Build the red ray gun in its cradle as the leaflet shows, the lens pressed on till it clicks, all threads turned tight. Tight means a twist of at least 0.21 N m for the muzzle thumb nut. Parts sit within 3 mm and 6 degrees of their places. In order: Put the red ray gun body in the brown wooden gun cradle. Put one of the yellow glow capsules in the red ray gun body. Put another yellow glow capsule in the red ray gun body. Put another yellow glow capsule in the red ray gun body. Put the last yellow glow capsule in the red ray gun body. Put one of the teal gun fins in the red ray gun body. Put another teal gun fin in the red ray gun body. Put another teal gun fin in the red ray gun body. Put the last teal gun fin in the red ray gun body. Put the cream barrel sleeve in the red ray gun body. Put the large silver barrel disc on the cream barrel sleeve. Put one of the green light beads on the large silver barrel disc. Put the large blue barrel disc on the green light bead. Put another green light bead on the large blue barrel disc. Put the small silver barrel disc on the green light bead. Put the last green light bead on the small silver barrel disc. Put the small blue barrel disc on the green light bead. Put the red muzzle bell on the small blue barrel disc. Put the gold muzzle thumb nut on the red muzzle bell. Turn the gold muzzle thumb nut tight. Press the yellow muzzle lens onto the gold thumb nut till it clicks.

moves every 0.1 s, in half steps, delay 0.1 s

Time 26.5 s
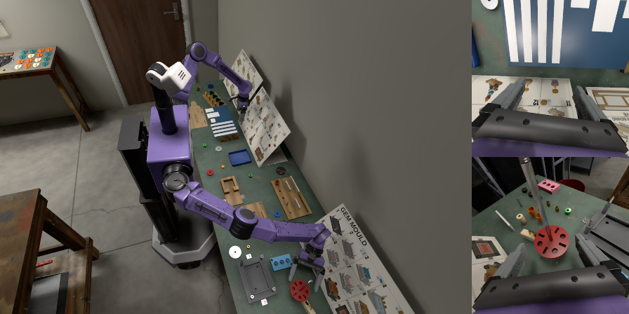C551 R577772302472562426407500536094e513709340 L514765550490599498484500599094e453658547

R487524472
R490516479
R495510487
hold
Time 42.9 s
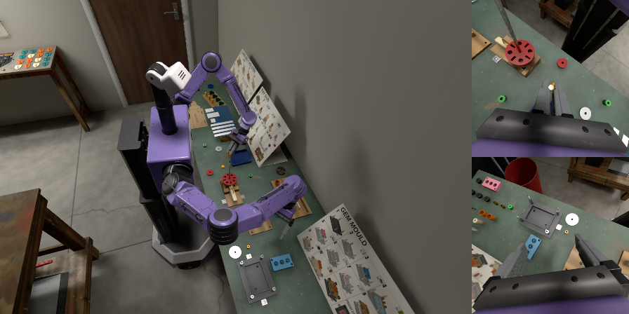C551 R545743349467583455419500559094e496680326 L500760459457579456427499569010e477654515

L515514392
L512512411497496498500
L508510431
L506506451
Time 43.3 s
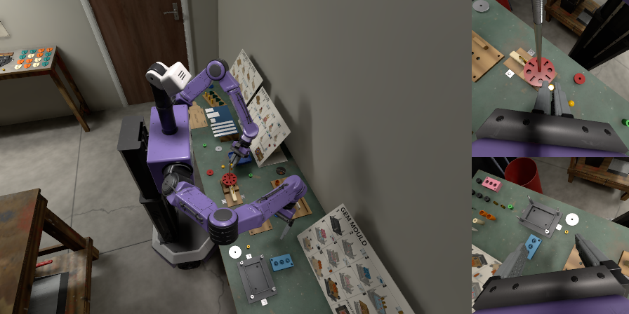C551 R545743349467583455419500559094e496680326 L502762444459579455426499567010e482657507

L505504467
L502502482
hold
L499500497
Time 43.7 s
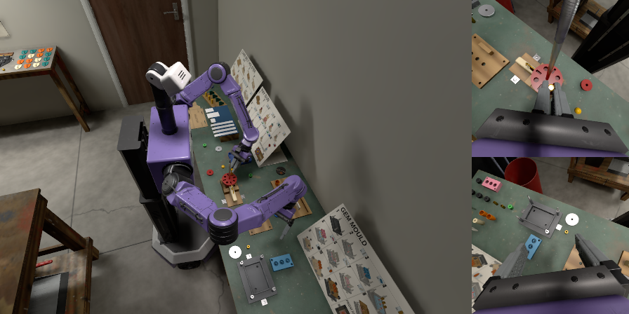C551 R545743349467583455419500559094e496680326 L503763438459579454426500567010e484658503

hold
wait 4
L500504500
L500508500
L500510500
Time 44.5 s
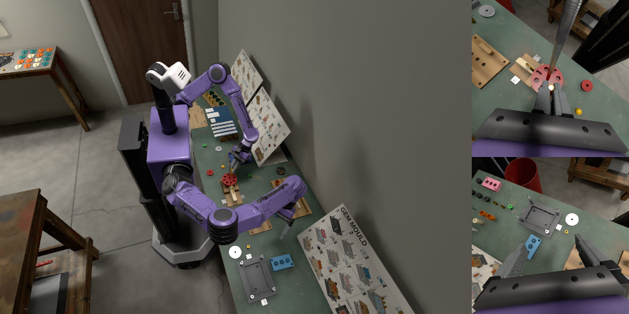C551 R545743349467583455419500559094e496680326 L503764438459579454426500567010e485659503

L500512500
L500512500
L500512500
L500512500
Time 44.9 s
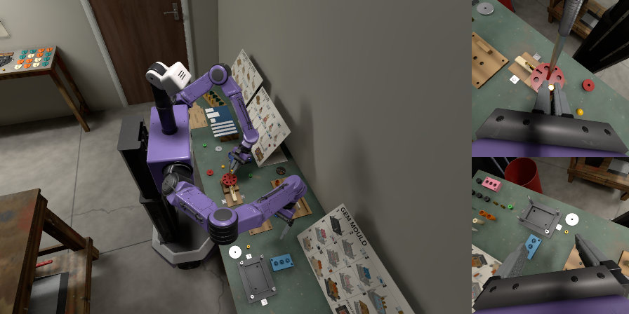C551 R545743349467583455419500559094e496680326 L503766438459579454426500567010e486660503

L500512500
hold
L499504502
hold
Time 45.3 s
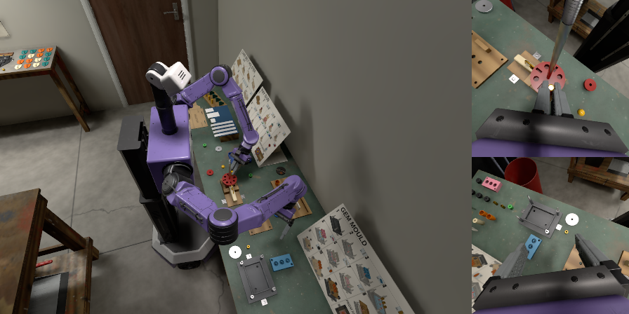C551 R545743349467583455419500559094e496680326 L503768438459579454426500567010e487661503

hold
L500502500500500500510
L500502500500500500506
hold
hold
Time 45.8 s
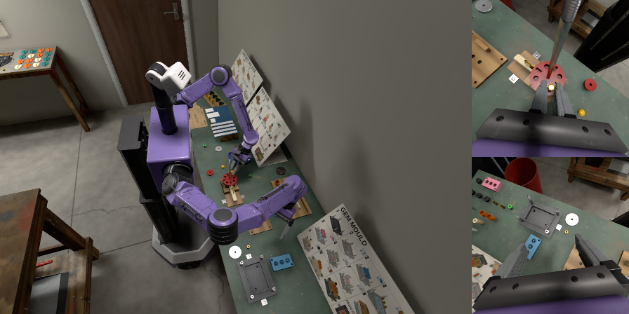C551 R545743349467583455419500559094e496680326 L503768438459579454426500567016e487661503

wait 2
L504490505
L510478514500500500508
L515464527
L516456544
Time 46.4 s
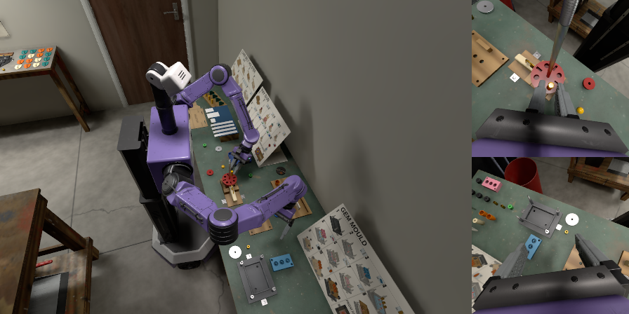C551 R545743349467583455419500559094e496680326 L504765439459579454426500567024e486660504

L503460574500502500500
L486470604
L473480619502504501500
L468486626
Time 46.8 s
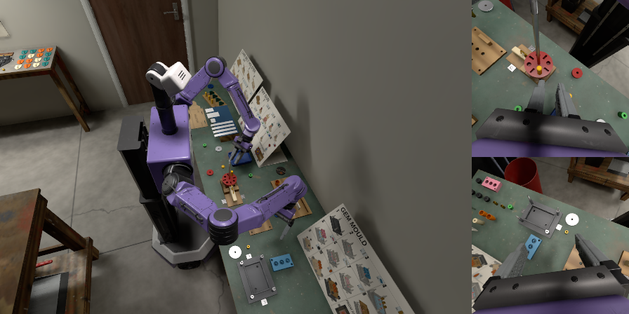C551 R545743349467583455419500559094e496680326 L504759454459579454426501567024e480656512

L468494626502504501500
L470502627499504502500
L470508627499506502500
L470510627502506501500e459504557
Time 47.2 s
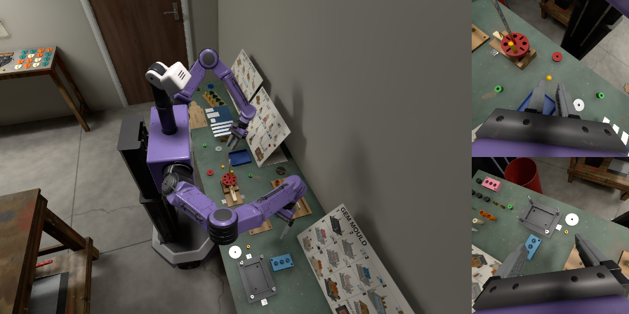C551 R545743349467583455419500559094e496680326 L498758480458579455427501569024e469653527

L470512627
L470512627502504501500
L468512626502504501500
L470512627502504501500
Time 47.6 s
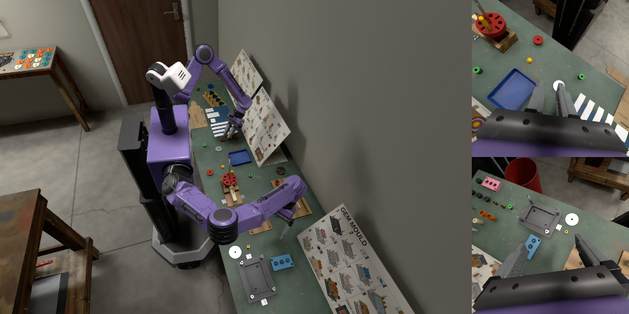C551 R545743349467583455419500559094e496680326 L493760501457579456429501570024e463653535

L470512627502504501500
L470512630502506501500
L469512629e475518536
L469512629503504499500e477522538
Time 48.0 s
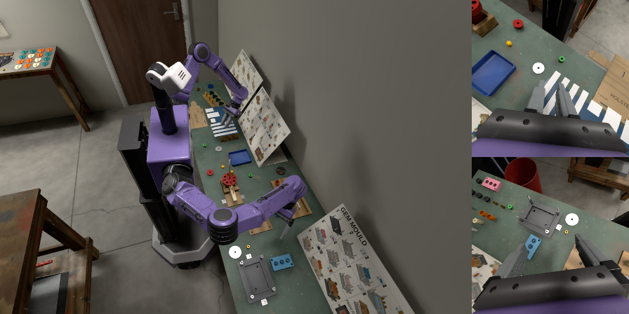C551 R545743349467583455419500559094e496680326 L488762524456579457430501572024e457655542

L470512627503504499500e479524534
L470514630502504501500e486528532
L470512627502504501500e490532532
L469512629502504501500e493536532
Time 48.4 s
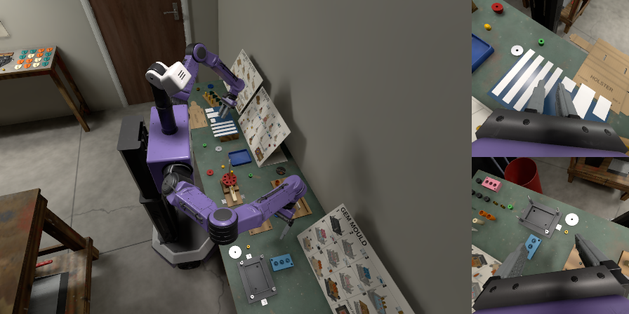C551 R545743349467583455419500559094e497680326 L483764548455579457432501573024e453660548

L469512629502504501500e493538532
L469514629502504501500e498546532
L472514628503504499500e500550532
L470516627503504499500e505558532
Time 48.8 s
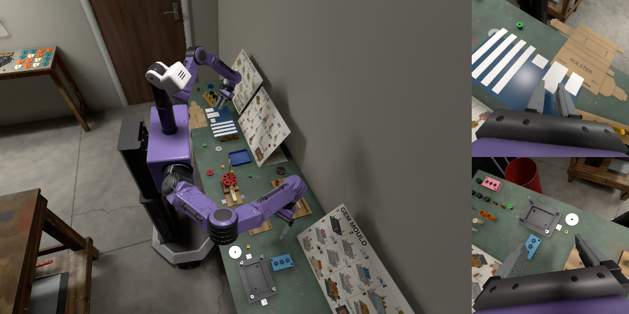C551 R545743349467583455419500559094e496680326 L477766574454579458433501575024e451670556

L471522625503504499500e509568533
L471530625502506501500e514584533
L472536624
L472538616502504501500
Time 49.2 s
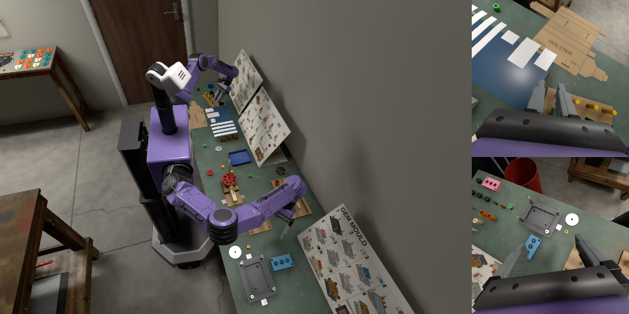C551 R545743349467583455419500559094e496680326 L472770594453578460435501576024e453680561

L478532594
L484522566
L493512536
L497504515
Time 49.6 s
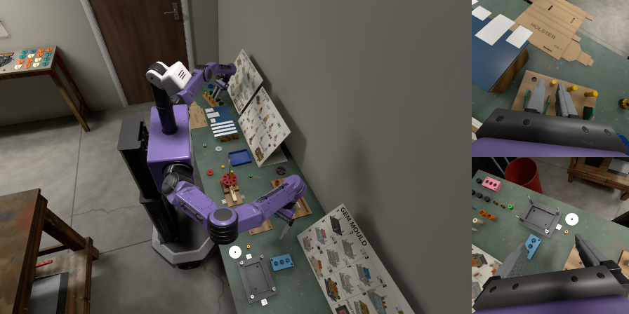C551 R545743350467583455419500559094e496680326 L468776610452578460436500577024e457699564

L499500504501502498500
hold
hold
hold
hold
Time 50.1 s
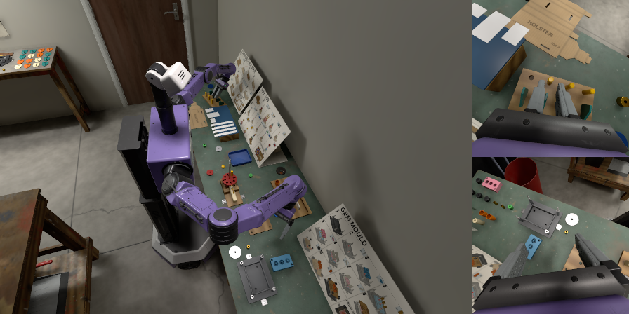C551 R545743350467583455419500559094e496680326 L468776611453579461437500577024e458701564

L494510494
L488522489
L482530488
L482530488
L485524490
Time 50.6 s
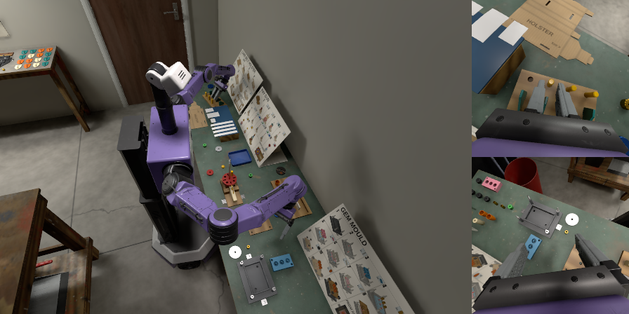C551 R545743349467583455419500559094e496680326 L466779610452579461437500577024e457700564

L491516492
hold
L498502499
hold
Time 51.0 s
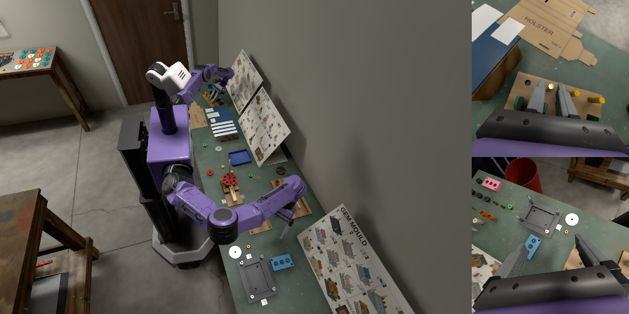C551 R545743349467583455419500559094e496680326 L464783608452579461437500577024e456699565

L498500499500500500476
hold
hold
hold
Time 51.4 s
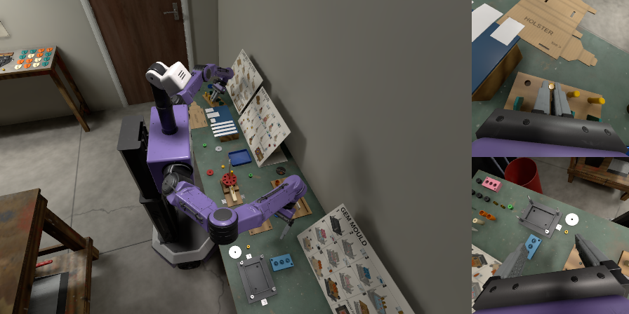C551 R545743349467583455419500559094e496680326 L464783608452579461437500577010e456699565

hold
hold
L500492500
L500482500
L500466500
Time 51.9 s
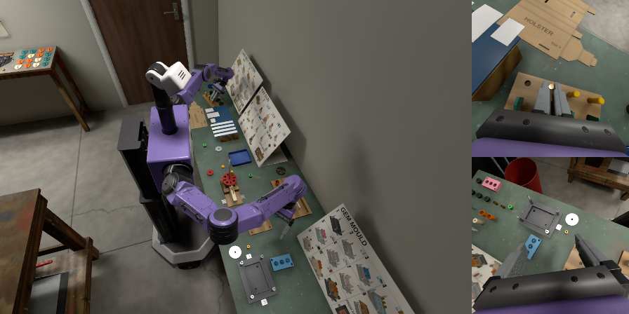C551 R545743350467583455419500559094e496680326 L464782608452579461437500577010e455699565

L501452496
L505444472500496500500
L509440443500494500500
L515438414500490500500
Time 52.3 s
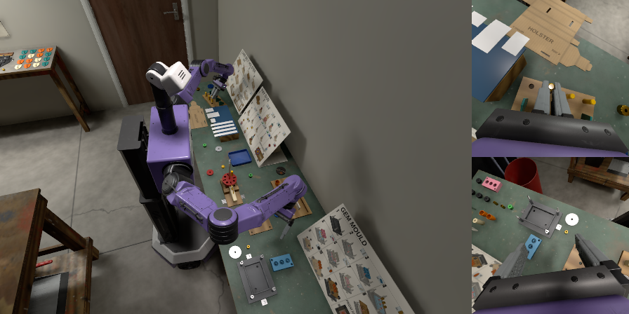C551 R545743350467583454419500559094e497680326 L465774605453579461436500577010e453691564

L517438396499488502500e469400472
L520442385499486502500e471406464
L520450381499484502500e476416460
L520464378497484501500e496422452
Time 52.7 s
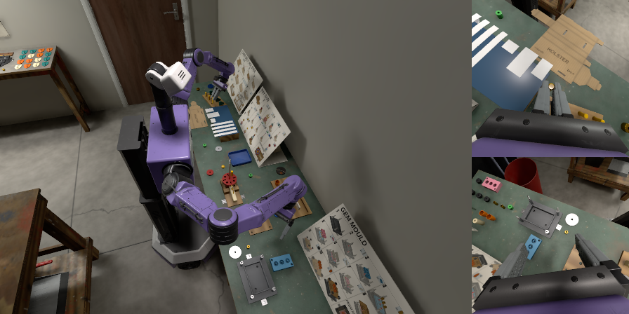C551 R545743349467583455419500559094e497680326 L469762584457580458429499571010e446668557

L522476375497484501500e515428442
L523486373497486501500e532434435
L524490371499486502500e529442435
L524490371499486502500e533446430
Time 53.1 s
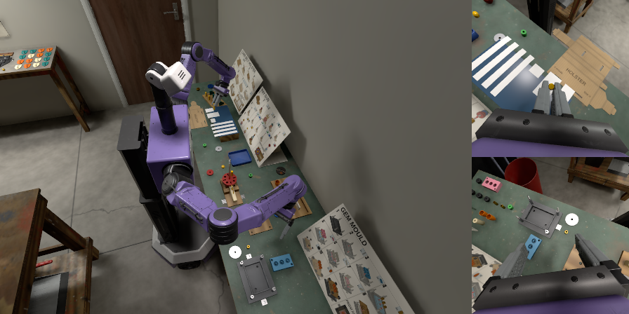C551 R545743349467583454419500559094e497680326 L472758560460579454423499564010e450656546

L524492371498484499500e522454435
L522492370498484499500e510460442
L522492370498484499500e498466453
L525492370498486499500e496470456
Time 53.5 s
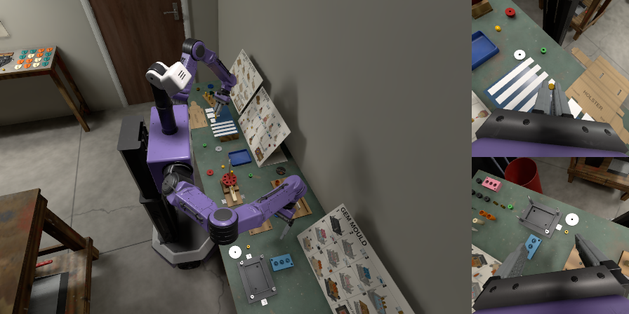C551 R545743349467583455419500559094e497680326 L476757540465579450418500557010e452649537

L524492371498486499500e496474459
L524492371499486502500e497478462
L524492371499486502500
L525492370498486499500
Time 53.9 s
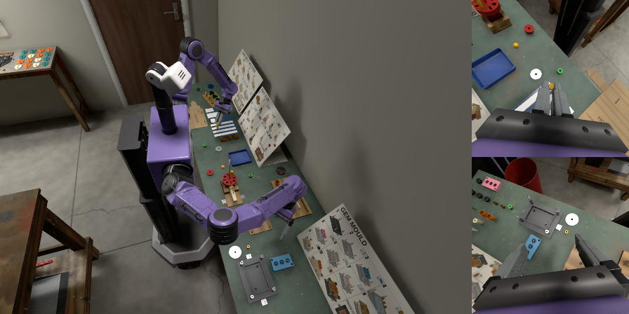C551 R545743349467583455419500559094e497680326 L480756516469579448414499550010e451644529

L522492370498484499500
L522490370498484499500
L522492370497484501500
L524492371498486499500e511498483
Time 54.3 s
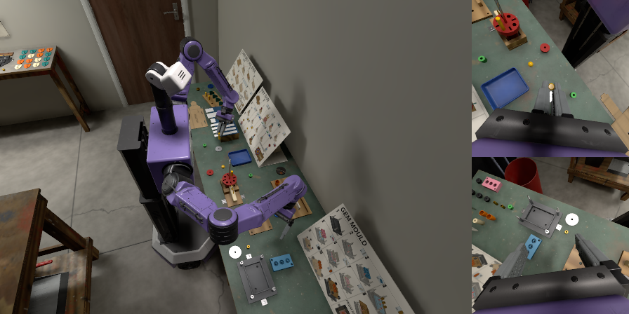C551 R545743349467583455419500559094e497680326 L484754492474579445409499542010e451641522

L524494371498486499500
L524496371498486499500
L523502373497484501500
L523514373496484499500
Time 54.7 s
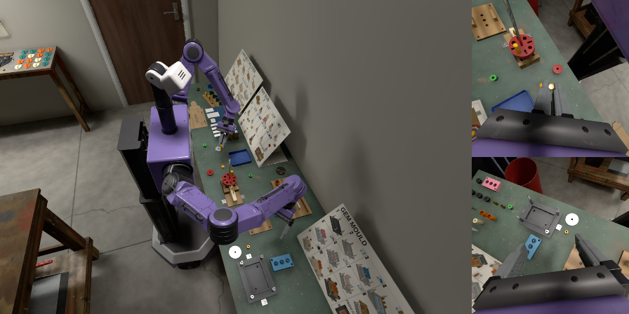C551 R545743350467583454419500559094e497680326 L488753469479580444406499534010e454640517

L522526378497484498500
L520534388498486499500
L517534403498488499500
L515530421497490501500
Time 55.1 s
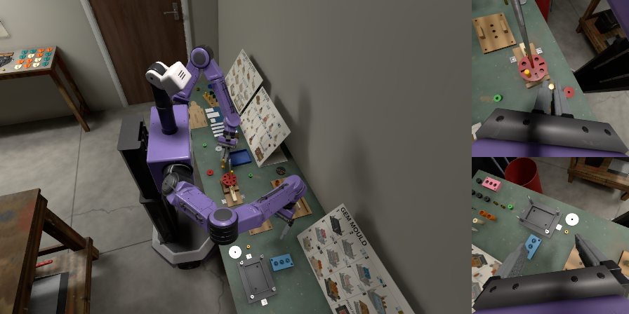C551 R545743349467583455419500559094e497680326 L492758447484580442403499526010e465644511

L511524437498492499500
L507518454498494499500
L504512469
L502506482
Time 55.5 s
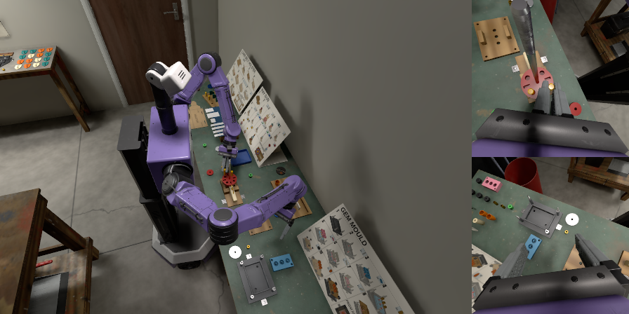C551 R545743349467583455419500559094e497680326 L494763436487579440402500521010e474649506

hold
hold
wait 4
L502502501
L502504501
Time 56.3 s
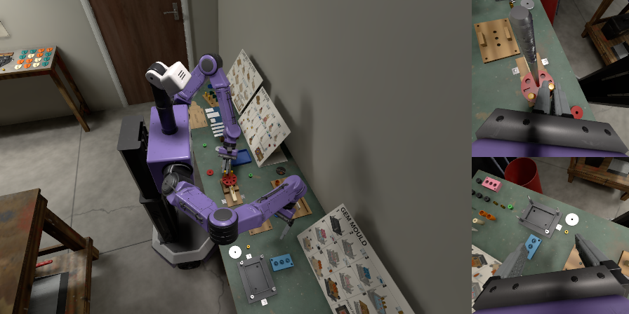C551 R545743349467583455419500559094e497680326 L494763435487579440402500521010e475649506

L502508501
L502510501
L500512500
L499512502
